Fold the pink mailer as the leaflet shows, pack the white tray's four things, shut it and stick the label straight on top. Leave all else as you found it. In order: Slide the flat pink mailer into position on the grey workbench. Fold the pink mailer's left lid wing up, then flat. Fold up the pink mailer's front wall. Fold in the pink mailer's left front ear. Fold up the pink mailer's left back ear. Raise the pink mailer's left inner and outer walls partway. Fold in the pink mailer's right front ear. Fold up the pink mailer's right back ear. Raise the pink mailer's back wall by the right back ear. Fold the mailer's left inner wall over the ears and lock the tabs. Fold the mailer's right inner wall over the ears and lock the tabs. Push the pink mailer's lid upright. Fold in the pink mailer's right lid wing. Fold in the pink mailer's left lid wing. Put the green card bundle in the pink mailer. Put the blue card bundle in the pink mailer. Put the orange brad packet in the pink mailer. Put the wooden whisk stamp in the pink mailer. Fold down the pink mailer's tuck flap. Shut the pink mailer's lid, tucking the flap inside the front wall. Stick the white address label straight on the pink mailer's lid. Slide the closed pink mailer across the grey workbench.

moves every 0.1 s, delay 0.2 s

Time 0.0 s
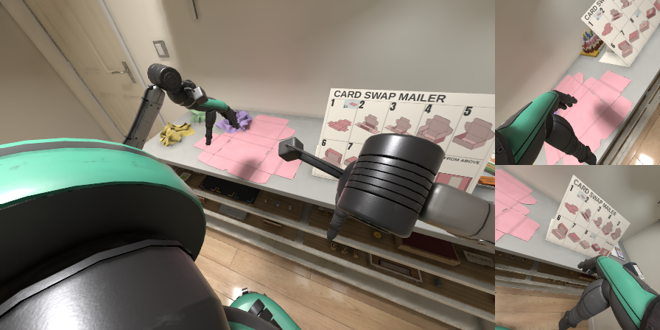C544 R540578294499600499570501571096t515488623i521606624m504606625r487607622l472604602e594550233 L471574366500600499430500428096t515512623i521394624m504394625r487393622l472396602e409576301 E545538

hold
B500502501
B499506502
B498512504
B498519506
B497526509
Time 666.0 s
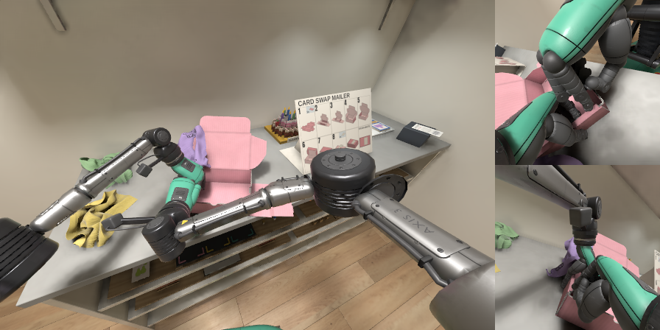C541 R450603331476585547506453588000t521544580i517551625m506544574r490540566l478539560e541553303 L452616345479598504403478511005t514474627i521454619m504454617r489455612l479458551e407569274 E494533

Ri499500500
Lt498494499i501496504m500496505r499496505
Lt497502500i501495504m499494506
R501519506i500499499 L498510502t497503499i501494504m499492506r499496505
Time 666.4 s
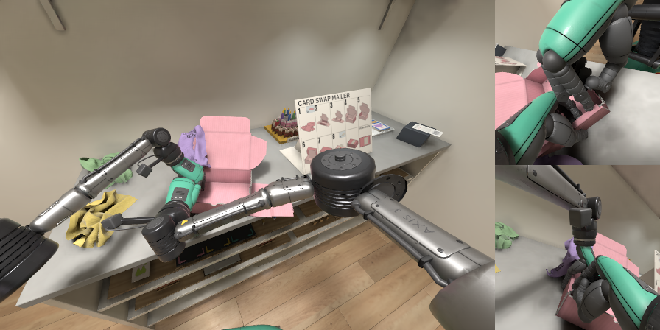C541 R449603331476585547506453588000t521544580i517552626m506544574r490540566l478539560e541553303 L452616345478598504403478511005t515474627i522453619m505453617r489454614l479458551e407569274 E494533

Ri500498499 Lt499504499i501494503m499492505
Li500497502m500499500
Lt501499500i500501499m501504497
Lt502496501i499505497
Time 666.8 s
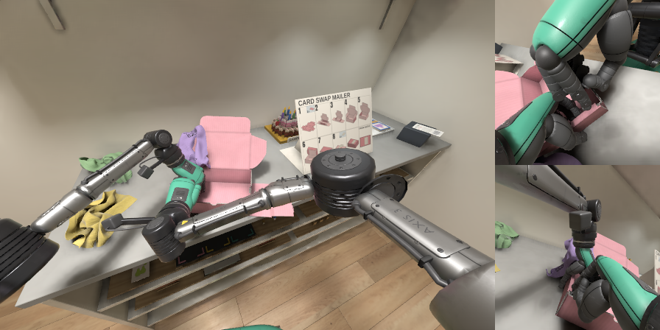C541 R450603331476585547506453588000t521544580i517550625m506544574r490540566l478539560e541553302 L451618344476597503404476511017t512477626i523445625m504445624r488450619l479458551e407569274 E494533

Lt503493501m500503498
R500518504 Lt503492501
Ri499501500 Lt503491501i500503499
Lt502490500i500505498m500502499
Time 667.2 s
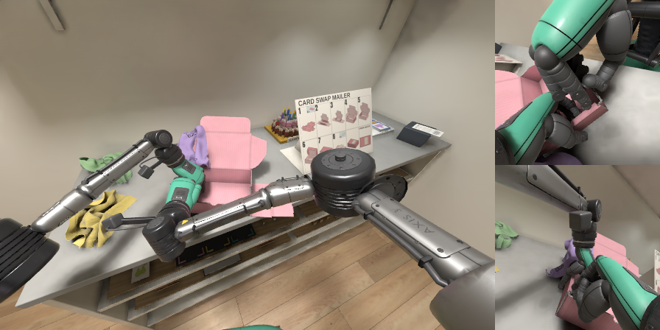C541 R450603331477585547507453588000t521544580i517550625m506544574r490540566l478539560e541553302 L451618345476597503404476511012t514475627i523448623m504449621r488450619l479458551e407569274 E494533

Lt502488498i499507497m501505498r501500499
Lt502486496i497511495m501508497r501501498
Lt501494496i496513494m501509496r501502497
L501502501t500497496i497514494m500509496r500501499
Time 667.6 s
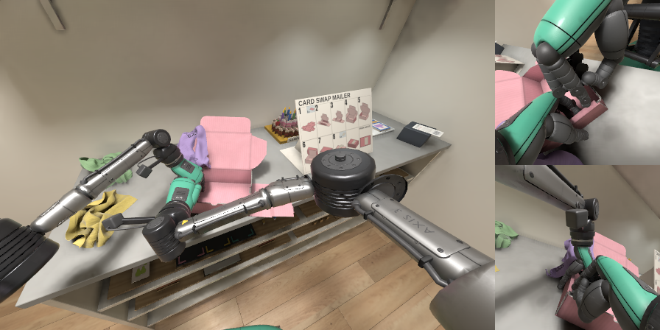C541 R450603331477585547507453588000t521544580i517550625m506544574r490540566l478539560e541553302 L451618345478597503403478511007t516471627i523448623m505449621r488450618l479458551e407569274 E494533

Ri499502500 L500499502
L498496503t499502502i501497501m499497500r499499502
L497494503i500493501m498493501
L498493502i500492501m498490502
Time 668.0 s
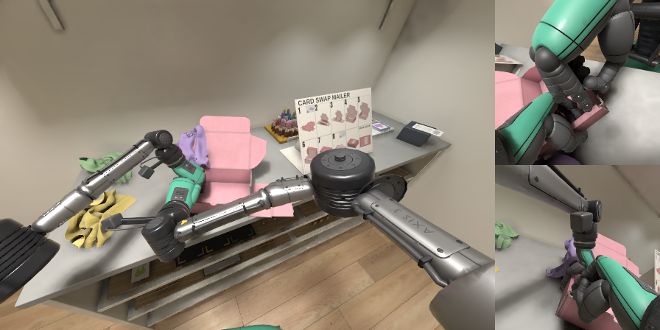C541 R449603330476585547506453588000t521544580i517550625m506544574r490540566l478539560e541553302 L452618344476597503404476511007t515475625i524453622m505454619r488450618l479458551e407569274 E494533

L499495502i498494500m499496501
L500497502i498500500m501502500
Li499504499m501505499
hold
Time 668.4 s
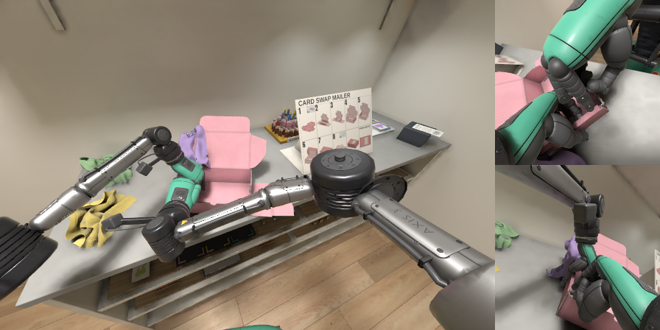C541 R450603331477585547506453588000t521544580i517551625m506544574r490540566l478539560e541553302 L451615344476597503404476511016t515476627i522445622m504447621r488450619l479458551e407568274 E494533

L499502503i500503500
Lt499504500m500497504r500494503
Lt499515498i499490504m500489506r500489503
Ri499502500 Lt499517497i498483505m500490504
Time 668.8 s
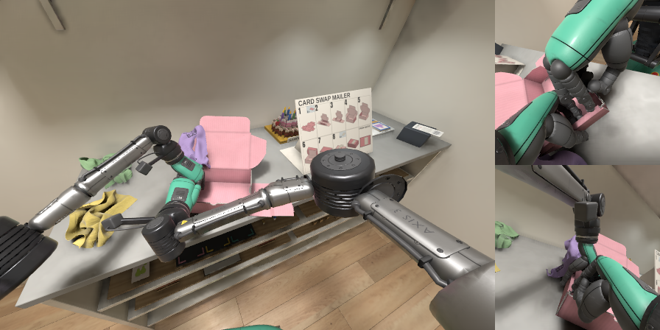C541 R450603331477585547506453588000t521544580i517551625m506544574r490540566l478539560e541553302 L451615344476597503404476511013t514477627i522449622m504449621r488448619l479458551e407568274 E494533

Lt500506498i498488503
Lt501490500i499498500
Lt501484500i500504499
Lt501486500
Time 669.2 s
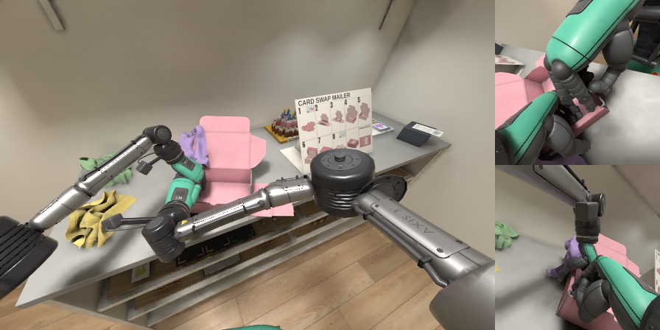C541 R449603331476585547506453588000t521544580i517551625m506544574r490540566l478539560e541553302 L451615344476597503404476511035t514487625i520436626m504439625r488439622l479458551e407568274 E494533

Lt501491499
hold
hold
Lt500496500
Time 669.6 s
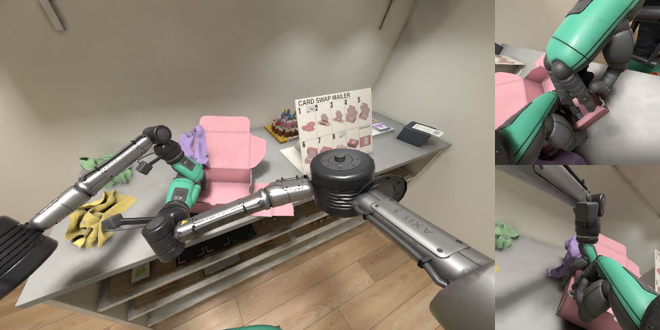C541 R449603331476585547506453588000t521544580i517551625m506544574r490540566l478539560e541553302 L451615345476597503404475511018t515472625i520439626m504439625r488439622l479458551e407568274 E494533

Lt500495500
L499503503t501494500
L499504504t501494499
Lt501494499
L500504504t500495498
Lt500496498
L500503503t499497498
